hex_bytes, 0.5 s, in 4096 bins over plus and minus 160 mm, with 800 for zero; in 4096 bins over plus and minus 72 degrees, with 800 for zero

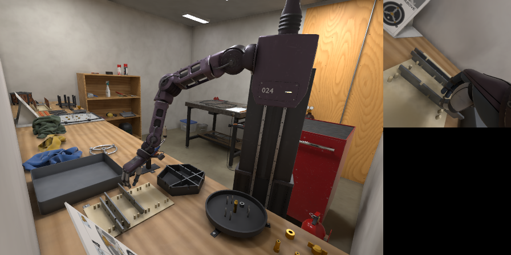R -223 449 665, -7 99 -8, -72 -11 -69, 9, tips 12 29 104, 19 50 106, 6 50 105, -8 33 56, -18 33 50. Base. Camera 521, 2 27 96, 100 -6 0

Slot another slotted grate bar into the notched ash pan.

7E289B87F800800800E42800800800800800800800800800800800800800800800800800800
